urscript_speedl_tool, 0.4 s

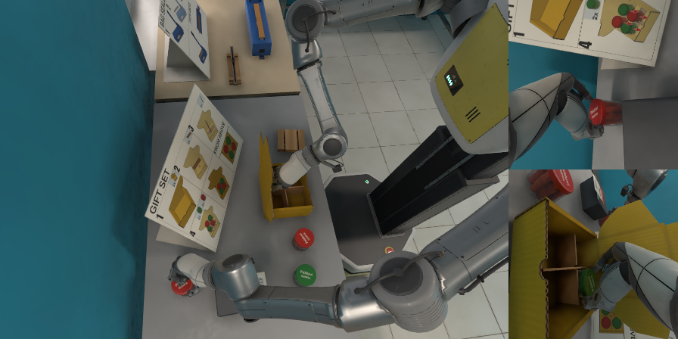R 106 862 416, -45 84 32, -63 -4 -78, 36, tips 13 15 134, 17 86 135, 7 48 68, -11 47 60. L -153 865 94, -38 84 -39, 75 4 -66, 31, tips 13 -19 134, 16 -86 135, 6 -47 77, -11 -44 68. Base. Camera 1734, 4 89 46, 100 -5 0

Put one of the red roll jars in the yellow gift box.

speedl(in_tool([0.000, 0.000, 0.000, 0.00, 0.00, 0.00]), a=5) # right
rq_move(158) # right
set_thumb([-0.001, -0.008, 0.000]) # right
set_index([0.000, 0.007, 0.000]) # right
set_middle([0.000, 0.000, 0.000]) # right
set_ring([0.000, 0.000, 0.000]) # right
speedl(in_tool([0.000, 0.000, 0.000, 0.00, 0.00, 0.00]), a=5) # left
rq_move(213) # left
set_thumb([0.000, 0.000, 0.000]) # left
set_index([0.000, 0.004, 0.000]) # left
set_middle([0.000, 0.000, -0.010]) # left
set_ring([0.000, -0.003, -0.010]) # left
set_base([0.000, 0.000, 0.000])
